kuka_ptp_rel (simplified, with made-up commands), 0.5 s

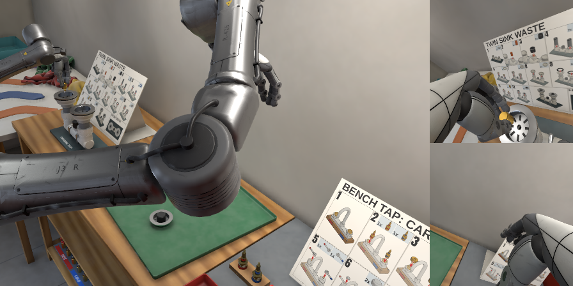R joints 89 54 -48 89 -111 94 -131, 668 -140 489, 0 0 -100, 100 0 0, 104, tips 9 -10 133, 25 112 135, 7 113 135, -11 113 131. L joints -15 61 29 111 36 -89 54, 404 745 236, 1 0 -100, -53 -85 -1, 11, tips 16 -37 134, 26 -64 135, 7 -63 135, -11 -47 60. Torso joints 846. Base. Camera 239 -785 843, 42 75 -51, 88 -46 5

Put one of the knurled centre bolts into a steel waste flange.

L: PTP_REL {A1 -0.15, A2 -0.62, A3 -0.49, A4 -0.44, A5 -0.66, A6 0.90, A7 -0.17}
L: GRIP(0.0)
L: SET_index({index_x 0.0, index_y 0.9, index_z -0.5})
